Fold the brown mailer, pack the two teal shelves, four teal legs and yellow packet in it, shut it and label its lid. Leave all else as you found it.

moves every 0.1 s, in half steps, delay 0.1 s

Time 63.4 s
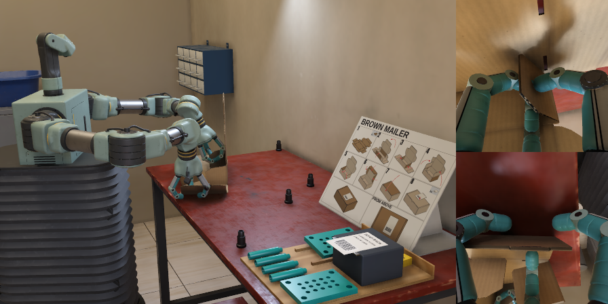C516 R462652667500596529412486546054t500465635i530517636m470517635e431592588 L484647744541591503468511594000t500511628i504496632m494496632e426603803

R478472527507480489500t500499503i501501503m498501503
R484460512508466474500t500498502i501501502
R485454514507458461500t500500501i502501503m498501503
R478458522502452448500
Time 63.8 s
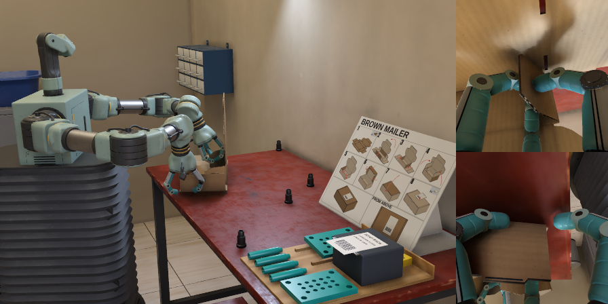C516 R459648671503594533408490537058t500462638i532518638m468518638e431591587 L484647744541591503468511594000t500511628i504496632m494496632e426603803

R475464529497454444500t500503499i502501502m499501502
R476474530493462448500
R478482527493472460500t500503499 Lt500485492
R487490517495484475500t500503499i500500501
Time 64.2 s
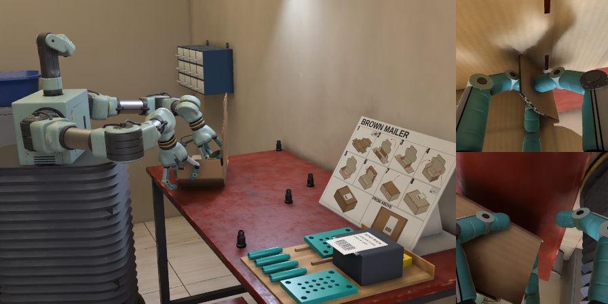C516 R456642675523591536403519513060t500463637i534520640m466519640e429587585 L484647744542591503469511594000t500511628i504496633m494496632e426603803

R493494509497492488500t500503499
hold
Rt500502500
hold
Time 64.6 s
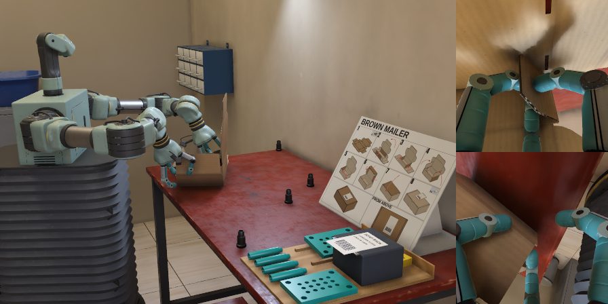C516 R454641677530589535405530506059t500466637i534520641m466519640e430585586 L484647744542591503469511594000t500511628i504496633m494496632e426603803

R499498503t500501501
R490496506
R478494513499500498500t500500501
R467492526495502491500
R463488540491502484500e534468561
